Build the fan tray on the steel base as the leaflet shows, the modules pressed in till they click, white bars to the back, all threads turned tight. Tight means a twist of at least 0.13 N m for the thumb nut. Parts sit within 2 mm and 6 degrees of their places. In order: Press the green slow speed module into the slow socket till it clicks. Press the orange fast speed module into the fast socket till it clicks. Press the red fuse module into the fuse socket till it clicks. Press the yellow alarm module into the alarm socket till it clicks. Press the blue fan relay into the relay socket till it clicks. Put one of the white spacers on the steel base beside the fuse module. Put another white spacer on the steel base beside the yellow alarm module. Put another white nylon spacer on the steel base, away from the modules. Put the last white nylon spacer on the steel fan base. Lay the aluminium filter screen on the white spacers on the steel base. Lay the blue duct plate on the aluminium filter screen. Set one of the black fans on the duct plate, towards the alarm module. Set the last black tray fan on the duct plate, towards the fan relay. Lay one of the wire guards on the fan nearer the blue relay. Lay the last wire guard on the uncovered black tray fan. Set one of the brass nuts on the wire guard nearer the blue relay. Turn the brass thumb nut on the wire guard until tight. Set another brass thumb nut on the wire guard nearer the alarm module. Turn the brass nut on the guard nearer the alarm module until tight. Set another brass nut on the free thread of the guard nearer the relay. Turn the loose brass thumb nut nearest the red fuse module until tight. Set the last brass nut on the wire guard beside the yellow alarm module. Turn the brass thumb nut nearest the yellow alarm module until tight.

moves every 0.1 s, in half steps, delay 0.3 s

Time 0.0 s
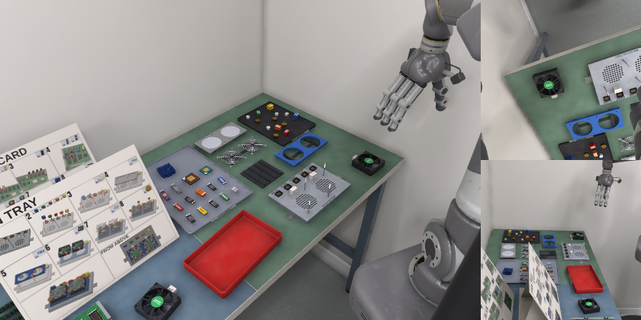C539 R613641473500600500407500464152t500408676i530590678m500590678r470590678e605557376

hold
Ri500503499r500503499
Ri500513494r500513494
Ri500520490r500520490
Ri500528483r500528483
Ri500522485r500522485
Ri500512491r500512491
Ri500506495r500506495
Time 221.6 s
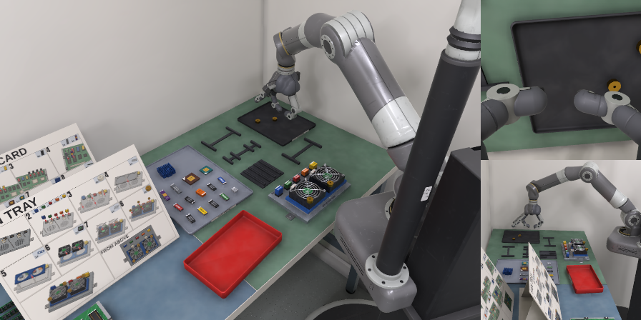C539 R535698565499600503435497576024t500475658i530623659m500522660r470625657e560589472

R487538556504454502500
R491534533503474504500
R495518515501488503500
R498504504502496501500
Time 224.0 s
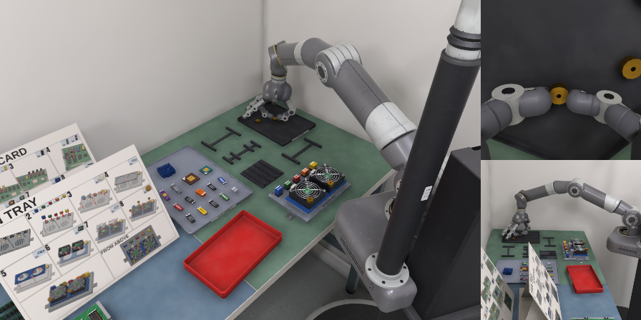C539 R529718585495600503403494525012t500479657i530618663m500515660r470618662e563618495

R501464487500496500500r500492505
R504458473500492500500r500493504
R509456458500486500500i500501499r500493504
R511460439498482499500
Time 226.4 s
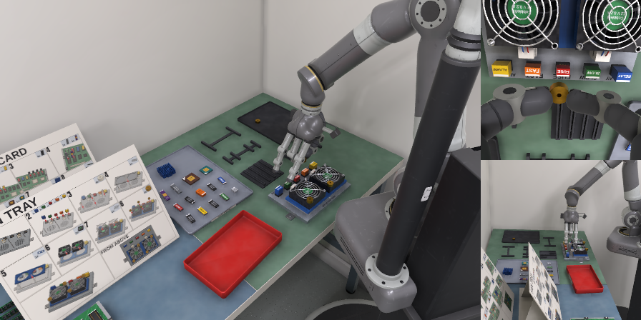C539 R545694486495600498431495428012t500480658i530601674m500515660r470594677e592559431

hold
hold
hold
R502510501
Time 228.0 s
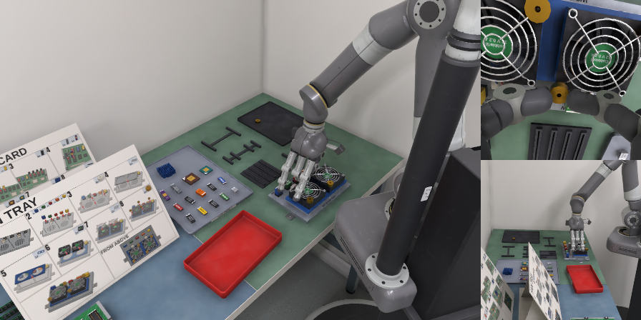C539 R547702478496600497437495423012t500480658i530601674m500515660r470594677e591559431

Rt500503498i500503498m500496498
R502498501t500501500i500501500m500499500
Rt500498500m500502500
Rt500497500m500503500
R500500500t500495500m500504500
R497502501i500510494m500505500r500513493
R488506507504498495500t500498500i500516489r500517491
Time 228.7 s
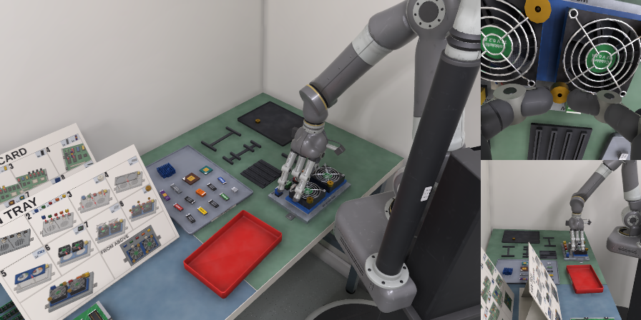C539 R547702478496600497437495423012t500480658i530601675m500516661r470594677e591559431

R479510512506498492500i500515489r500517490
R479508501505500494500i500513490r500516489
R489504486i500508493r500514489
R509500476i500508493
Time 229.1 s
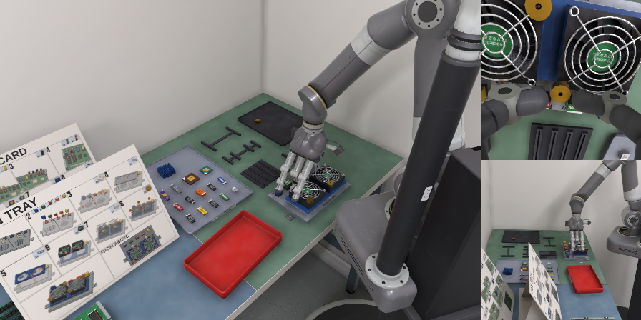C539 R546703479497600498437497422021t500476658i530610669m500521661r470604672e590559432

R522500473i500505496r500506495
R515500458t500503499i500505496
R502502453t500506498i500503497
R513502477t500509497
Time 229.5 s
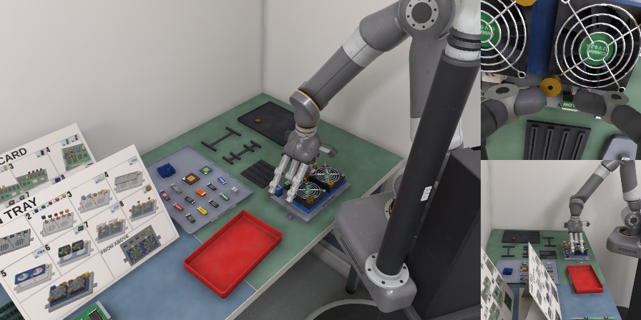C539 R543704478500600501437501422024t500474659i530620662m500522661r470620661e589560432

R529502514t500511496
R527502537i500503497
R508500544t500501500i500504496
R485500537t500498501i500505496
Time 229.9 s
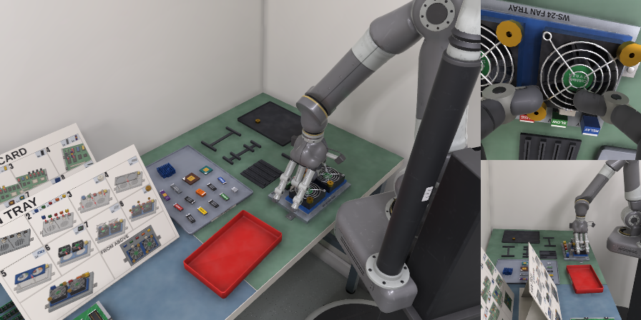C539 R547704471500600501437501422025t500473659i530622660m500522661r470625657e592558427

R477500531m500500499
R488500539
R499500544i500501499m500494497
R485500517t500499500m500491497
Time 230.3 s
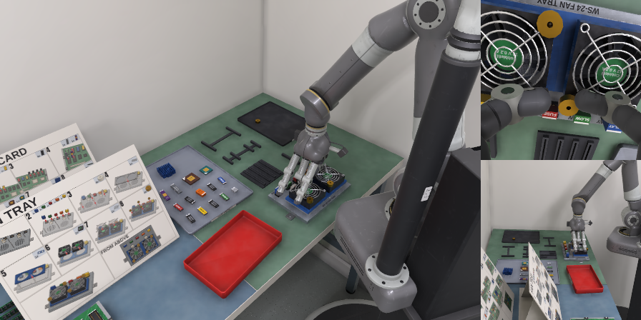C539 R550704479500600500437500422021t500479657i530621660m500523661r470624657e591559431

R469500481m500490496
R472498460m500495499
R492500456m500500501
R514500465m500502501
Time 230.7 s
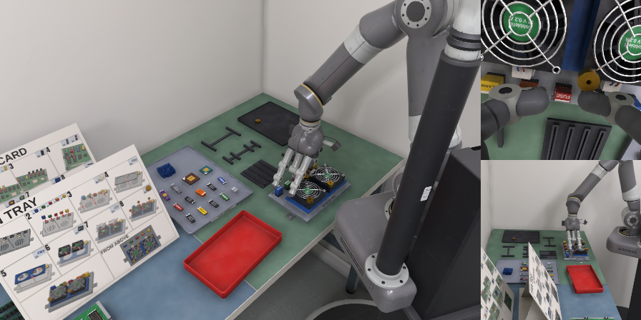C539 R547704486500600500437500422026t500477657i530625657m500526661r470624657e588561436

R525500470m500502501
R517502455t500503499
R502502453t500505499
R513504477t500509497
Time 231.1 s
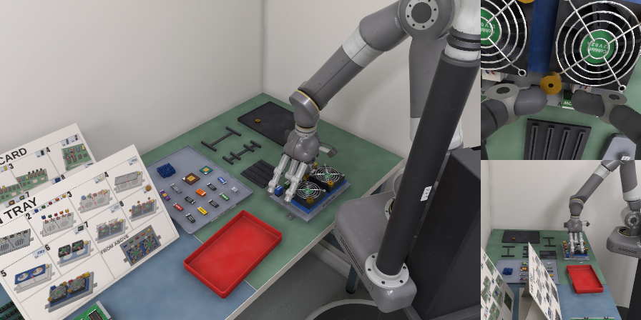C539 R543704478500600501437501422023t500474659i530625657m500520660r470624657e589560432

R528504511t500512496
R527502537t500508497
R510500544t500502500
R487500538t500498501
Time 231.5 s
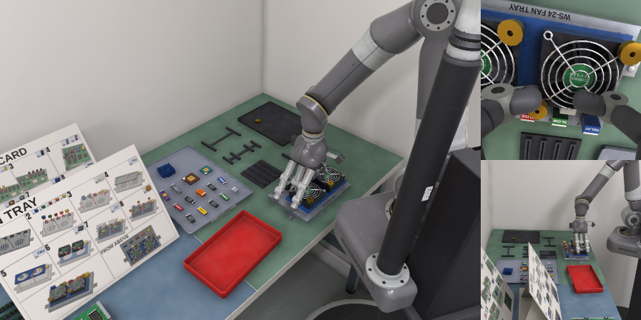C539 R547704471500600501437501422025t500473659i530625657m500521660r470624657e592558427

R475500530
R485502542
R498502546
R487500518m500492497e483504508
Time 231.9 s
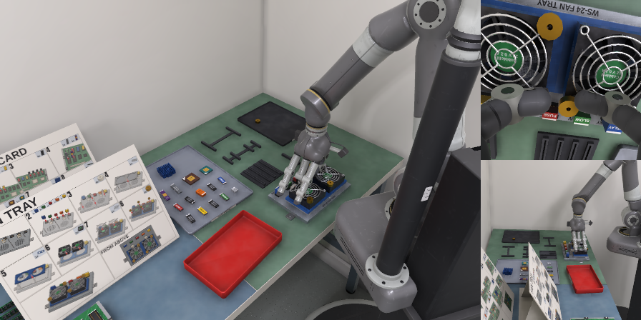C539 R550704478500600500437500422021t500479657i530625657m500523660r470624657e591559431

R469500481m500491497
R470500460
R492500456m500499500
R515500463m500502500
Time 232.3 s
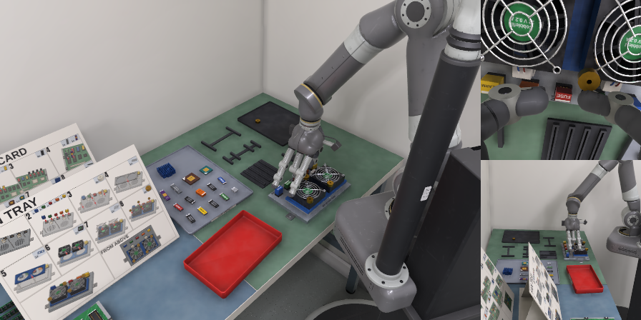C539 R546704486500600500437500422024t500476658i530625657m500524661r470624657e587561435

R525500470m500502501
R516502457t500503499
R502502453t500505498
R514504475t500509497
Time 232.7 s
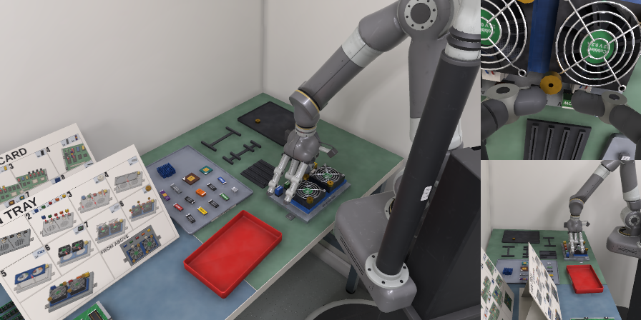C539 R543704478500600501437501422023t500473659i530625657m500520659r470624657e588559431

R528506511t500512496
R527502537t500508498
R510500544t500501500
R487500538
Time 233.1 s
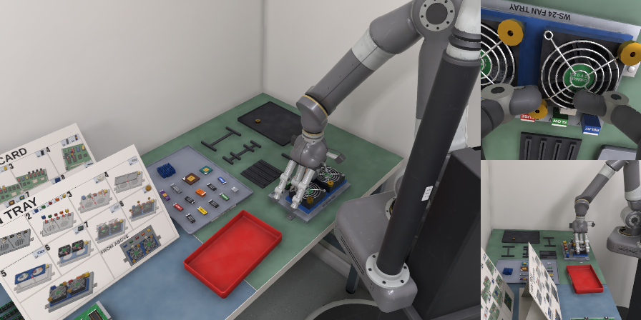C539 R547704471500600501437501422025t500473659i530625657m500521660r470624657e592558427

R475500530t500498501
R486500540m500497499
R499500544t500499500m500494498
R485500517m500491497
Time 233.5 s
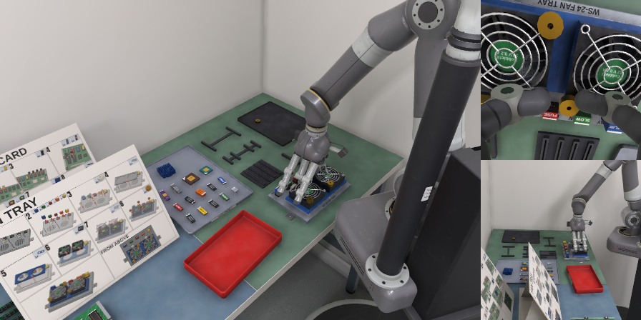C539 R550704479500600500437500422021t500478657i530625657m500523661r470624657e590559431

R469500481m500490496
R472500460
R492500456m500501500
R514498465
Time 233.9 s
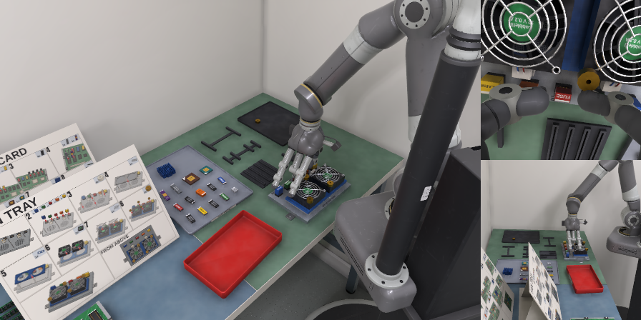C539 R546704486500600500437500422023t500477658i530625657m500523661r470624657e587561435

R525500470
R517502455m500501501
R502502453t500504499
R514504475t500509497
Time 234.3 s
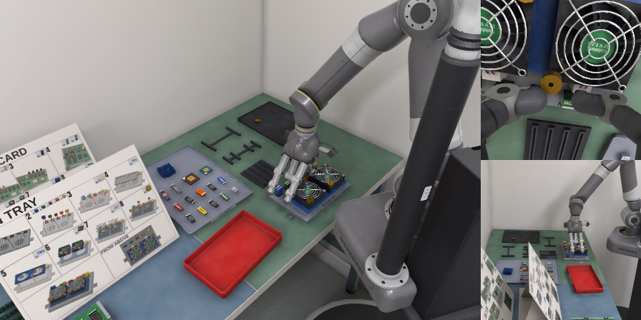C539 R543704479500600501437501422021t500475659i530625657m500520659r470624657e588560432

R528506511t500512496
R527502537
R510500544t500501500
R487500538t500499501
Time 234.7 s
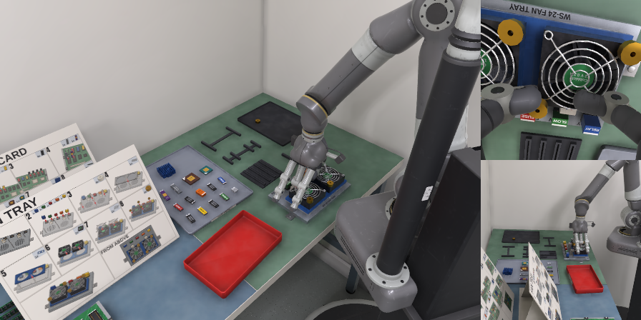C539 R547704471500600501437501422026t500472659i530625657m500522660r470624657e592558427

R475500530t500498501
R486498540m500497499
R499500544m500495498
R487502518m500491497
